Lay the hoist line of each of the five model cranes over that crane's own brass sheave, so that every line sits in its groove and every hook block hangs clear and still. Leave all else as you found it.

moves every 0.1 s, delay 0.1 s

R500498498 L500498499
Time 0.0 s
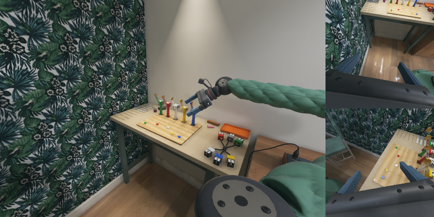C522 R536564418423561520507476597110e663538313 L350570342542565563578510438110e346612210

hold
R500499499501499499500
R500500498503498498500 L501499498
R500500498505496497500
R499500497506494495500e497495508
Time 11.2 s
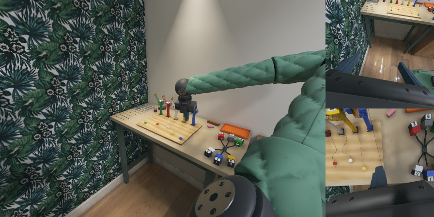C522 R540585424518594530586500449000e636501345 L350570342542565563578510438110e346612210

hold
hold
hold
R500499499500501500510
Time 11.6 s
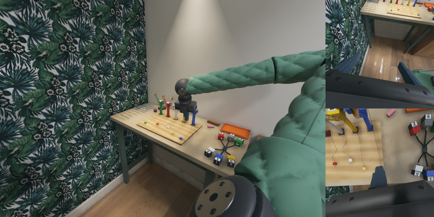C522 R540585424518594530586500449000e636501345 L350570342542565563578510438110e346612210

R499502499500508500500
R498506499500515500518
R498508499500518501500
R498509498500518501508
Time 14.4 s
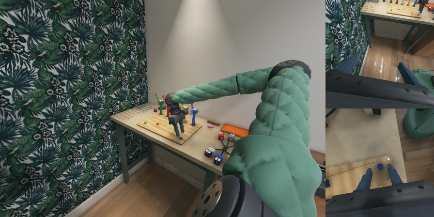C522 R532609423525595481438500421044e620514371 L350570341542565563578510438110e346612209

hold
R502507497501501501488
R503515495501503501500
R503516495500503500500
R503512496
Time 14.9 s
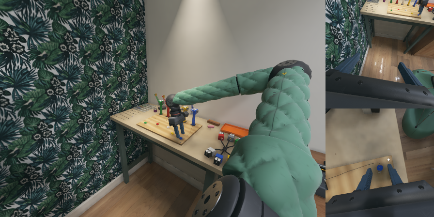C522 R532613422524595481437500422043e621515371 L350570341542565563578510438110e346612209

R502506497
R502501498
hold
R500498499500500500468
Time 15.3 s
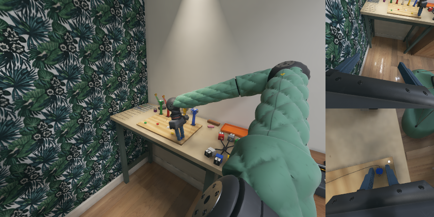C522 R533617421524595480436500423032e620515371 L350570341542565563578510438110e346612209

hold
hold
hold
hold
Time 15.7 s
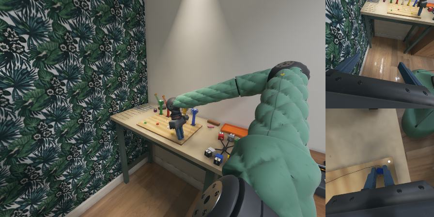C522 R533617422524595480436500423018e620515371 L350570341542565563578510438110e346612209

hold
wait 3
R500486498
R500475497501498500500
R501471496501492500500
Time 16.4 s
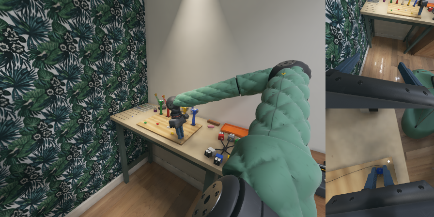C522 R533613421524595480436500423018e620515370 L350570341542565563578510438110e346612209

R503473496500486500500
R505478498500483499500
R505483499500481499500e501503501
R505486499500481499500
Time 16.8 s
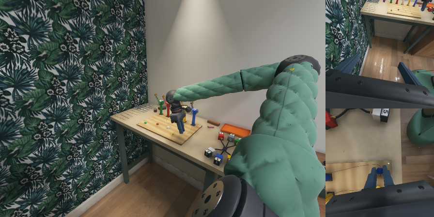C522 R534604421528595486453501412018e622510367 L350570341542565563578510438110e346612210

R505486499500481499500
R505486499500482499500
R505486499500482499500
R505486499500481499500
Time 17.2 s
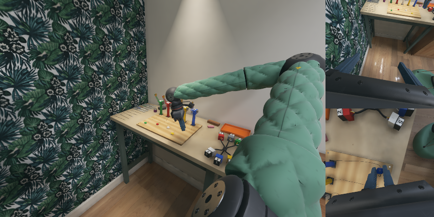C522 R536599421532595494479501402018e624509364 L350570341542565563578510438110e346612209

R505487499501481499500
R504487499501481500500
R504487499500482500500
R504487499500482499500
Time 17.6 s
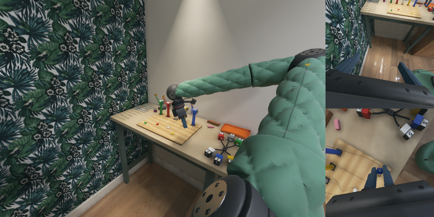C522 R538593421533594505511501401018e627505359 L350570341542565563578510438110e346612209

R504487500501482499500
R504487500500481499500
R504487499500481499500
R504487499500481500500
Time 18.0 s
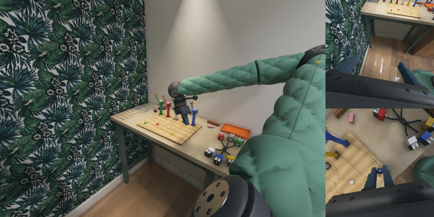C522 R539589422532594513535501406018e629503356 L350570341542565563578510438110e346612210

R503486499501482500500
R503487498501482499500
R503486498500482499500
R504485499500482500500
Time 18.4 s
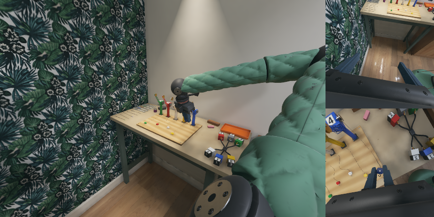C522 R541584421527594522561501421018e633501349 L350570342542565563578510438110e346612210

R504484500500481500500
R505479500501481499500
R505471501501482499500
R506459504501486499500
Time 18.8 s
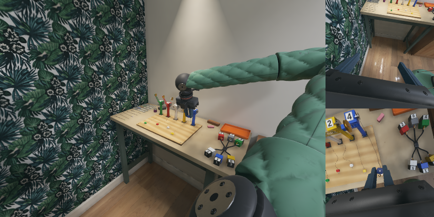C522 R542577422522593529579501438018e636500343 L350570342542565563578510438110e346612210

R508449507501490499500e504499492
R508445508501495499500
R508443509502498499500
R507444509
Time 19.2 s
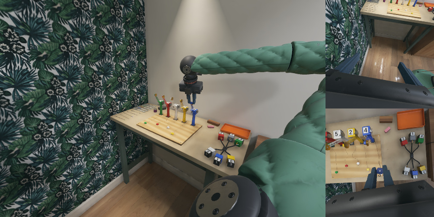C522 R546553426519592533586500449018e639497335 L350570342542565563578510438110e346612210

R507445509501500499500
R507444510502500499500
R504448510502500499500
R492462511503501498500
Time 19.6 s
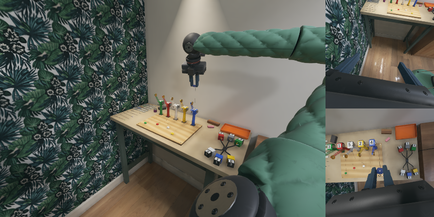C522 R548533430520592534586500449018e638494334 L350570342542565563578510438110e346612210

R480479510504501498500
R474498502504500498500e480490519
R477507494
R486507491502500499500
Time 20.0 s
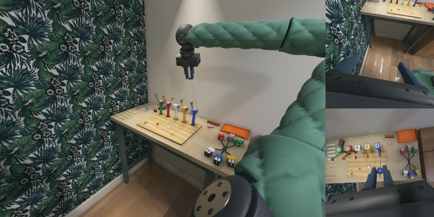C522 R539527433523589538586500449018e631489340 L350570342542565563578510438110e346612210

R495501494
R499498497 L501498498
hold
hold
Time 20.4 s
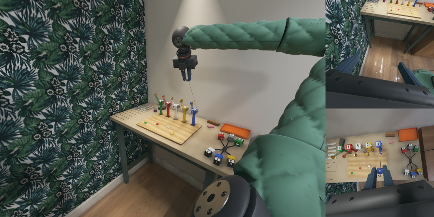C522 R537528432523589539586500449018e630488340 L350570342542565563578510438110e346612210

hold
R496503493
R492509488
R490513485
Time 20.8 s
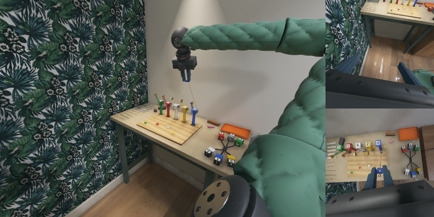C522 R536530430523589539586500449018e630488340 L350570342542565563578510438110e346612210

R489515485
R488518484
R488521483
R488527481499499500500
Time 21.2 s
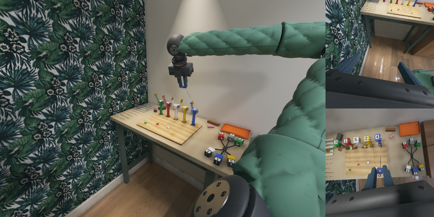C522 R531537424524589539586500449018e630489342 L350570342542565563578510438110e346612210

R487532481
R488539483
R490545486e492507517
R494549491
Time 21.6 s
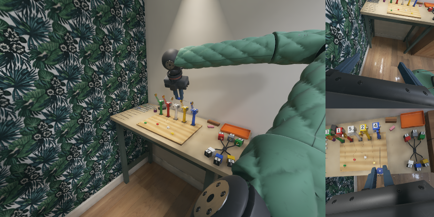C522 R526553418523589539586500449018e629492345 L350570342542565563578510438110e346612210

R498551495501500500500
R502551501503500499500
R506551506505500498500
R512548512507500496500
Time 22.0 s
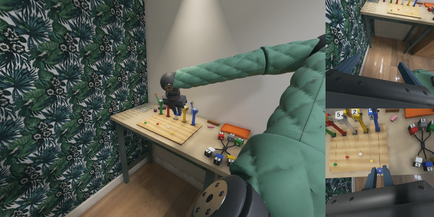C522 R525576417525588541586500449018e627495351 L350570342542565563578510438110e346612210

R516545517509500495500
R520540523512500493500
R523536527515500491500
R525529530516500491500
